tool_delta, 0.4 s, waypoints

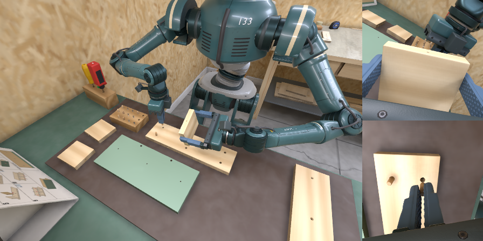R -91 501 525, 0 100 0, 23 0 97, 6. L 21 430 418, -89 13 43, 38 -27 88, 100. Base. Camera 1429, -1 70 72, 100 2 0

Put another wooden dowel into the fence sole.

R500500500500500500494 L486514515491513533486 B500500500
